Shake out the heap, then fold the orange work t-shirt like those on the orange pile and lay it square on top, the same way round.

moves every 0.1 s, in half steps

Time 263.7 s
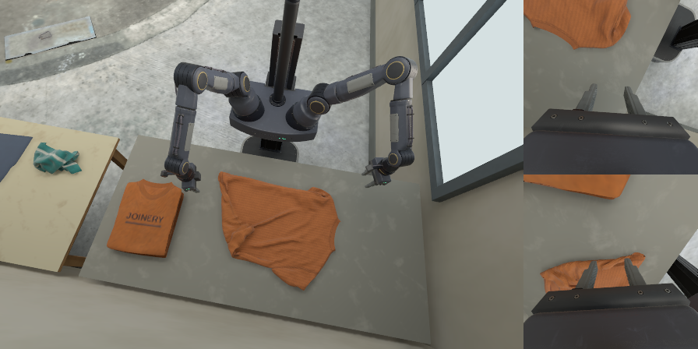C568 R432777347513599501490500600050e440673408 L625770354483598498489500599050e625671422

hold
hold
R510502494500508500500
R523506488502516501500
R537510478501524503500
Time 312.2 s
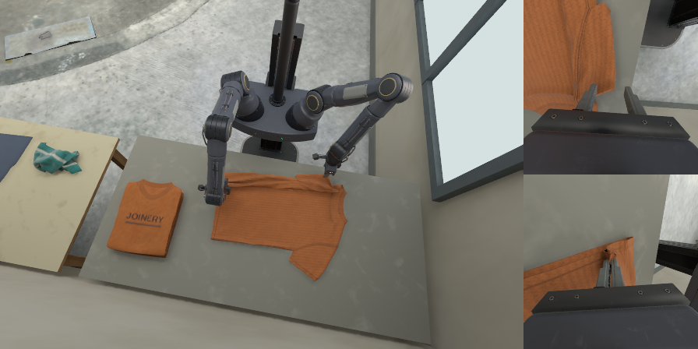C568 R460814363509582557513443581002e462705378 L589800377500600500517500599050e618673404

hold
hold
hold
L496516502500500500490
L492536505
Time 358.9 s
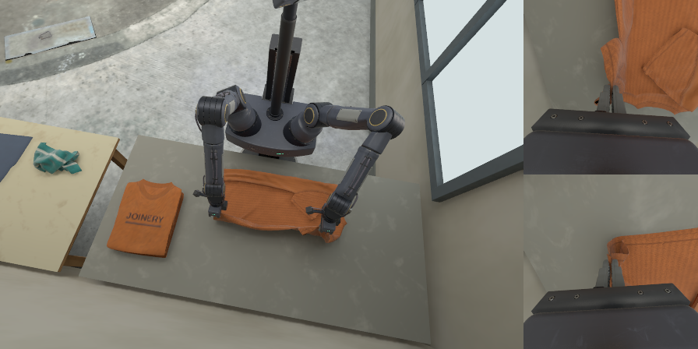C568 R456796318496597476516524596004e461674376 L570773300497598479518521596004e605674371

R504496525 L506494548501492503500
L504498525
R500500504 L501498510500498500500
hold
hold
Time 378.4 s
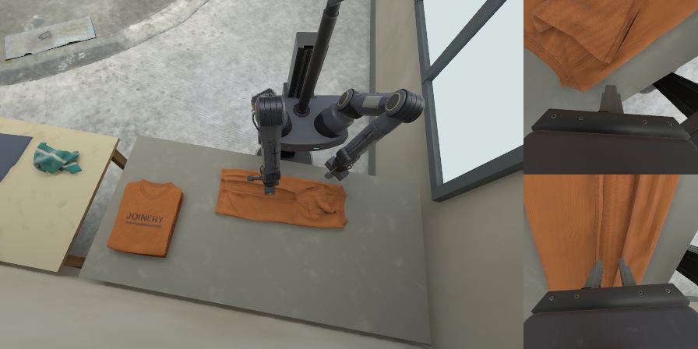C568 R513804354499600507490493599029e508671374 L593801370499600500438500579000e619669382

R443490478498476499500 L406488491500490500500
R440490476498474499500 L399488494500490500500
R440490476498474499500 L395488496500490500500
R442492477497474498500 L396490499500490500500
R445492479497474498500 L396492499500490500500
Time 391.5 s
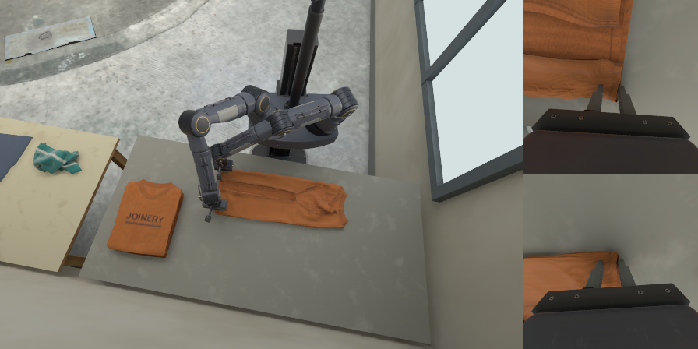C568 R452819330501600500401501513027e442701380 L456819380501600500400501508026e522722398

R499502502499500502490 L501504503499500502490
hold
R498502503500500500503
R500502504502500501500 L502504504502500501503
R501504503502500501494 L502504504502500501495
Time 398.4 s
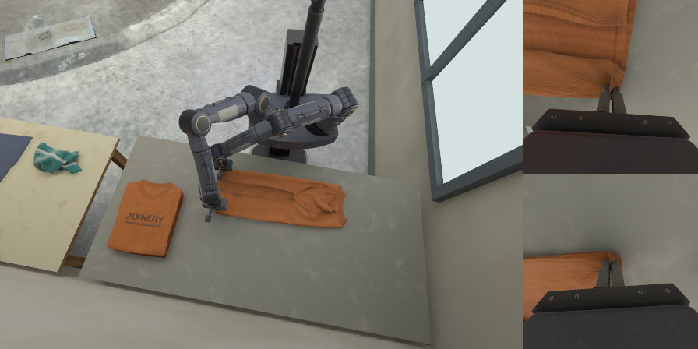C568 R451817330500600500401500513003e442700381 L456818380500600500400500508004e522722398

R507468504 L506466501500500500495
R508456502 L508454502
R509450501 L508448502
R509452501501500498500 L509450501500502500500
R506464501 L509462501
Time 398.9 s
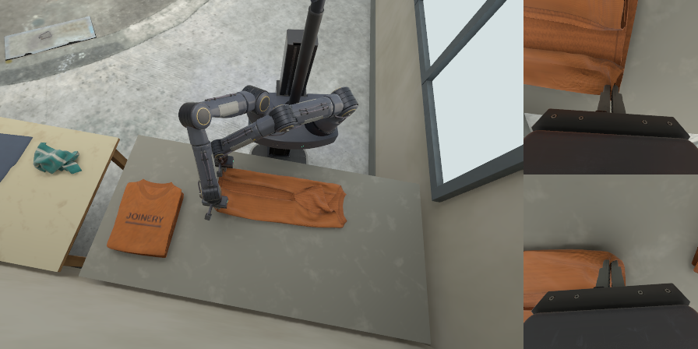C568 R453807330500600500401500513003e443693384 L457808380500600500400500509002e525712397

R503474502 L506472501
R503486502 L503484502
hold
hold
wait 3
L505500503
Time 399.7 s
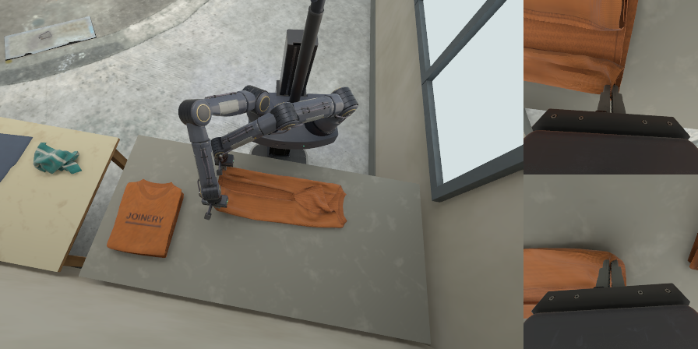C568 R453804330500600500401500513003e444691386 L458804380500600500400500509002e526710397

hold
hold
hold
L502498501
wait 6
R508476502 L508476502
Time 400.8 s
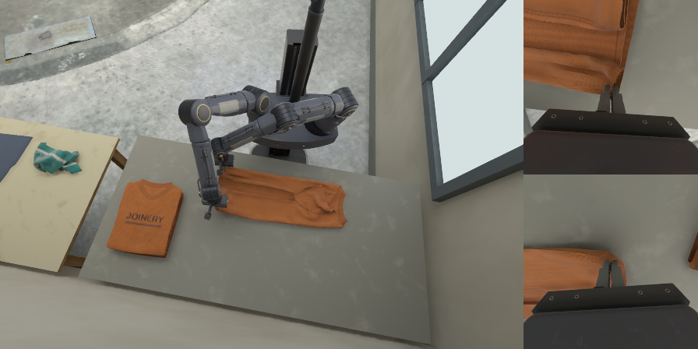C568 R453804330500600500401500513003e444691386 L458804380500600500400500509002e526709397

R516452500 L515450502
R528424500 L526422499
R536414498 L535412500
R543408498499500502500 L542406499
R549414496 L548412498500502500500
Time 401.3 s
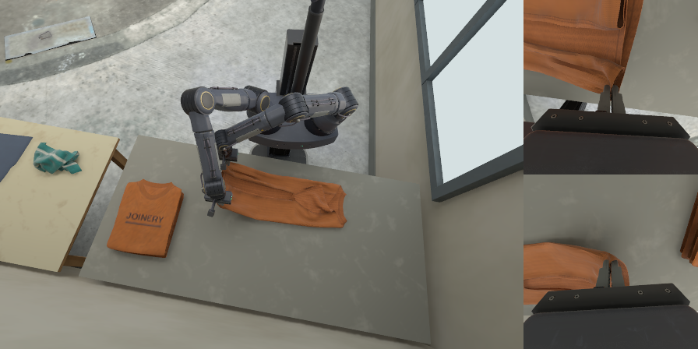C568 R460787330500600500401500513003e448681391 L465786380500600500400500509002e533693397

R556414496 L556412496
R561420495 L563418496
R570420492 L571418493
R574426493 L574426493
R580434491 L578434490
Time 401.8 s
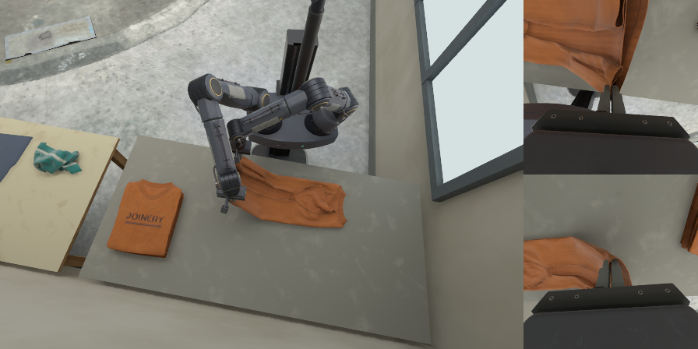C568 R476766328499600500401500513003e455672395 L481766378499600500400499510002e550675397

R582438491 L582440491
R585448490 L585448490e579454500
R588452489 L589452490498502499500e582458502
R592460490 L593458488
R593462488 L595460489
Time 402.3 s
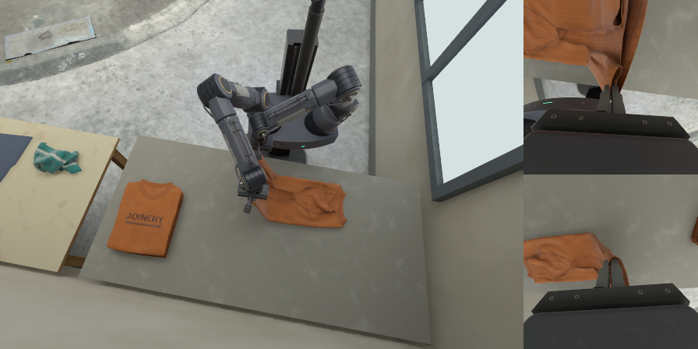C568 R498753325500600500401500513003e464670391 L503752375499600499401500510002e571662399

R580472491 L580470491
R557482494 L559482495
R529492498 L529492498
hold
hold
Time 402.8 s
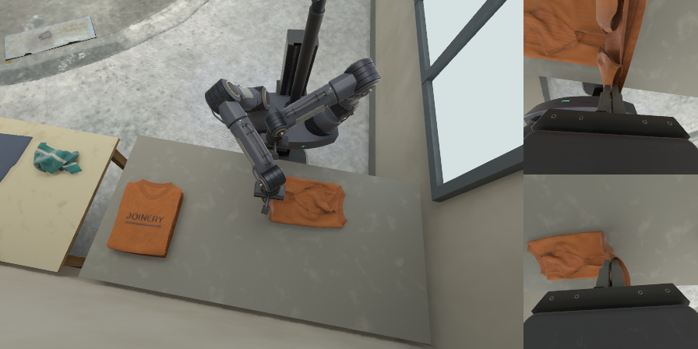C568 R511749323500600500401500513003e469671387 L515748373500600500401500510002e582658401

hold
hold
hold
hold
hold
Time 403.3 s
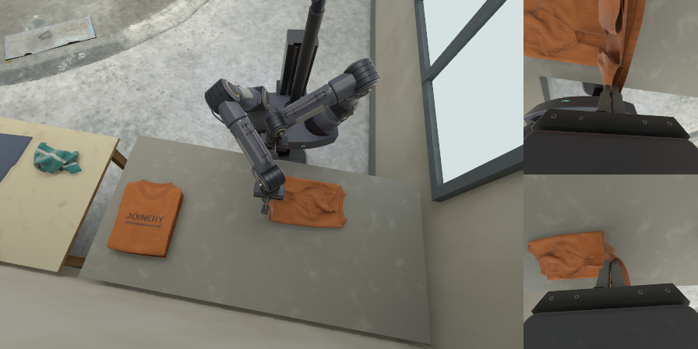C568 R510749323500600500401500513003e469671387 L515748373500600499401500510002e582658401

B500503500
B502514500
B505530500
B507545499
B508553500
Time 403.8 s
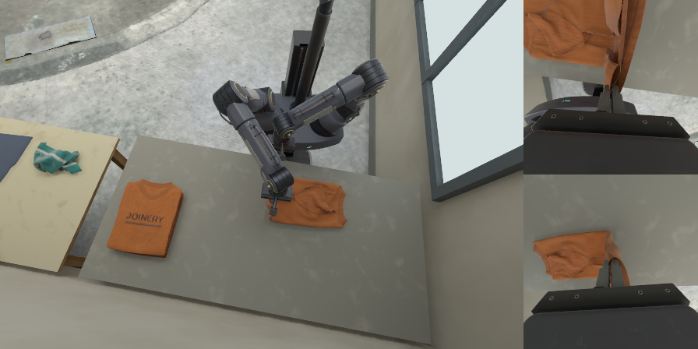C568 R521749321500600500401500513003e480671385 L525748372500600499401500510002e593658400

B509555500
B508548500
B506536499
B503520500
hold
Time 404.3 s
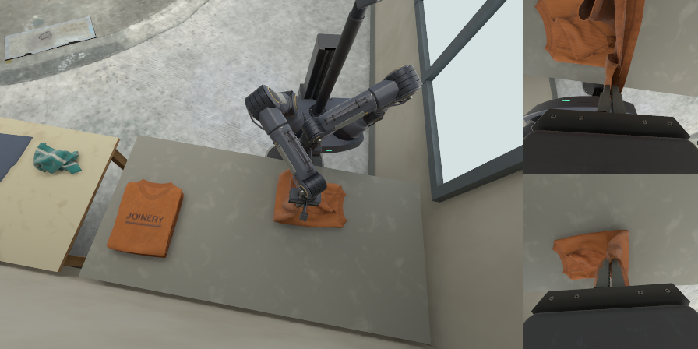C568 R543749318499600500401499513003e501671382 L548748368499600500401499510002e614658396

hold
hold
hold
hold
hold
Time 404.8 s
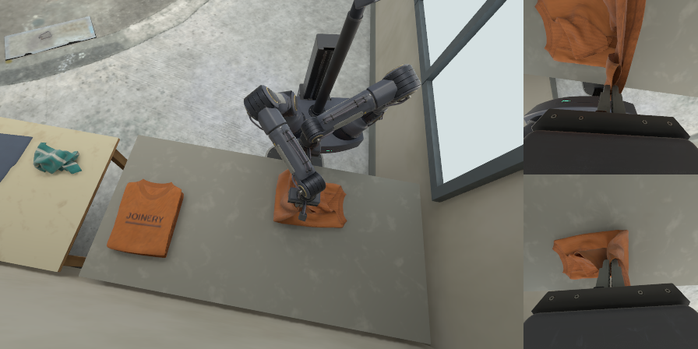C568 R542749318500600500401500513003e501671382 L547748368500600500401500510002e614658396

hold
hold
hold
hold
hold
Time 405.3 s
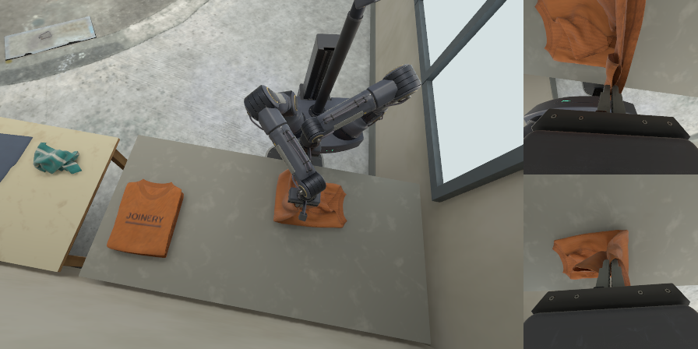C568 R542749318500600500401500513003e501671382 L547748368500600500401500510002e614658396

hold
hold
hold
hold
hold
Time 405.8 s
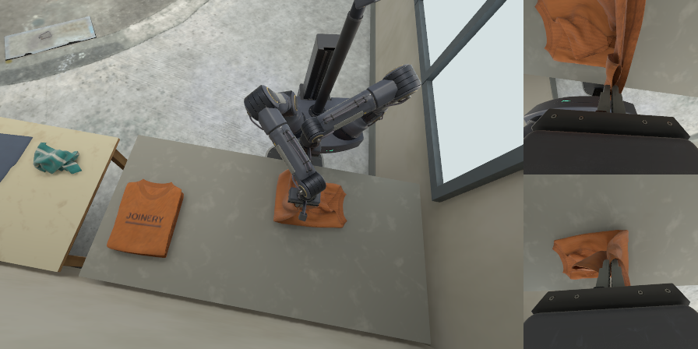C568 R542749318500600500401500513003e501671382 L547748368500600500401500510002e614658396

hold
hold
hold
hold
hold
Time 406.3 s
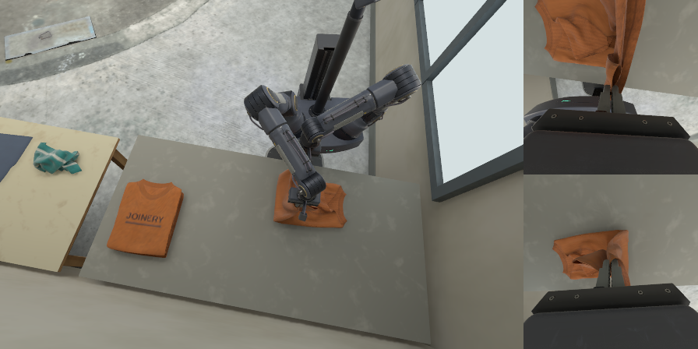C568 R542749318500600500401500513003e501671382 L547748368500600500401500510002e614658396

hold
hold
hold
hold
R521502501499500502500 L521502501501500503500
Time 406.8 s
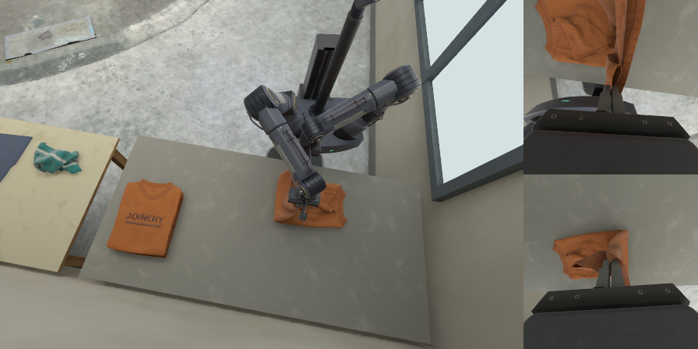C568 R542749318500600500401500513003e501671382 L547748368500600500401500510002e614658396

R540506498501500503500 L540508498500502504500
R563514496501500505500 L563518496500502507500
R573522494500500507500 L573526494502502508500
R573530494499500509500 L573534494502502508500
R563536496500500507500 L565538497502502508500
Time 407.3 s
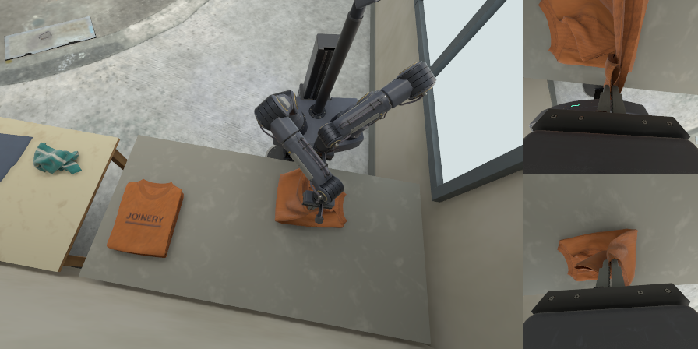C568 R557754317494600501401494513003e511674374 L562754367494600501401494512002e626656398

R555546498500500507500 L557550499501502505500
R550558497500500507500 L550558497501500505500
R548566498500500507500 L546568497500500507500
R543572498500500507500 L543570498502500508500
R542570499500500507500 L543570498502500508500
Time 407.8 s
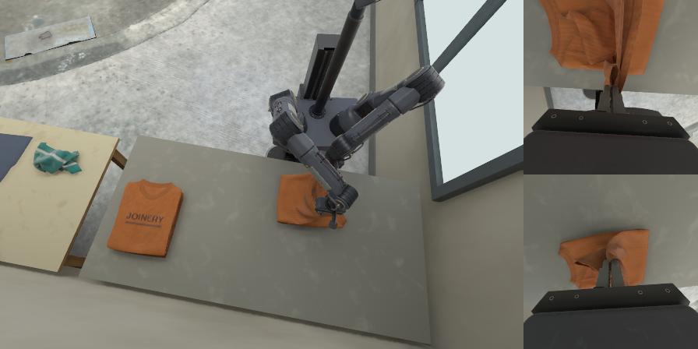C568 R570769315488599502402487512003e524682364 L575769366488599502402488512002e631658394

R543570498500500507500 L545568499502500508500
R546566497502500508500 L545566499499500509500
R543562498502500508500 L543562498499500509500
R533550499500500507500 L534550497500500507500
R524536498500500504500 L524536498
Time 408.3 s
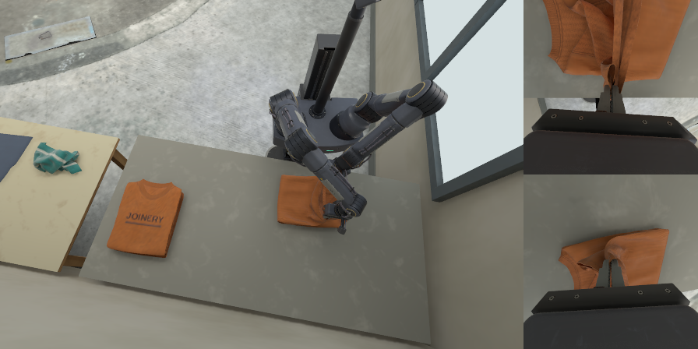C568 R581786314481598503403480512003e538694357 L586786365480598503403480512002e635663385

R512516500 L512518500501500503500
hold
L499498502500500500500
hold
hold
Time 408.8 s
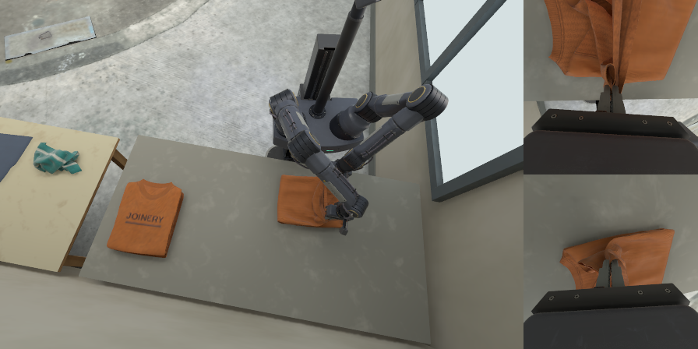C568 R582788314480598503403480512003e540696356 L587788365480598504403479512002e635665383

hold
hold
R497500501
L496500502
hold
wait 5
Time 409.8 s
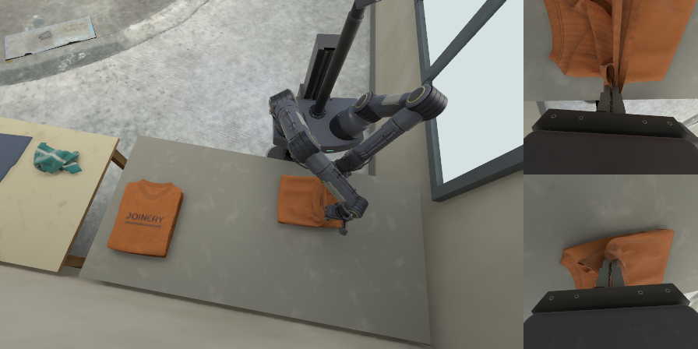C568 R582789314480598503403480512003e540696356 L587789365480598504403479512002e635665383

R495482504 L496484502
R488466505498500499500 L491468504499500497500
R483448506499500497500 L484450504498500496500
R478438506499500495500 L479442504499500495500
R476430505499500495500 L477436503499500495500
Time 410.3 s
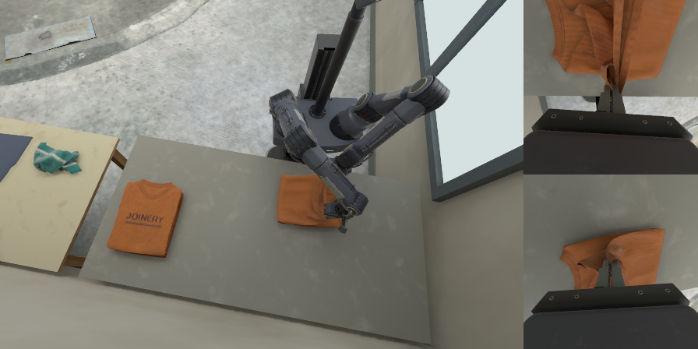C568 R579779315482598503402482513003e535690359 L584780365482598503402482512002e636660389

R474432505500500496500 L476436505499502495500
R474432505500500496500 L472434504499500495500
R474432505499500495500 L471438506500500496500
R471432506499500495500 L471438506500500496500
R469434505499500495500 L468440507499500495500
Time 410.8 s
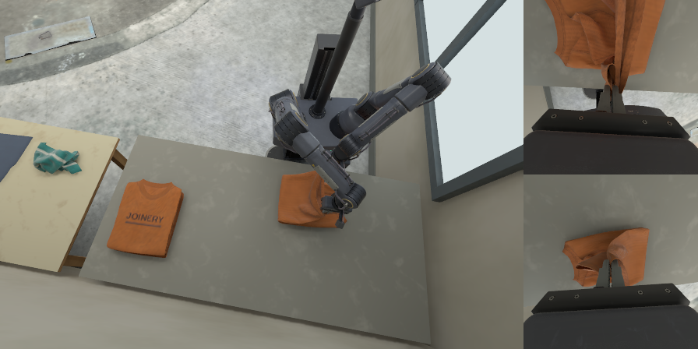C568 R572762316487599502402487512003e526680366 L578764366487599502402487513002e636656398

R469434505500500496500 L464438506499500495500
R471440506500500496500 L465444507
R475450504 L472454504499500497500
R482464503499500497500 L479466504499500497500
R491480504 L489482503
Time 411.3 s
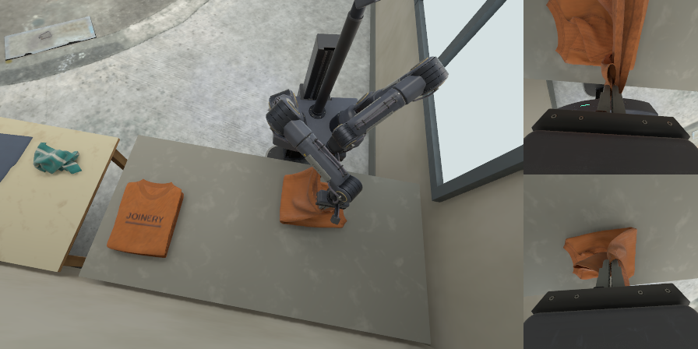C568 R565748316490600501401490512003e519674372 L570751366491600501401491512002e634655401

hold
hold
L501500503
hold
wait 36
R502500501 L502502501
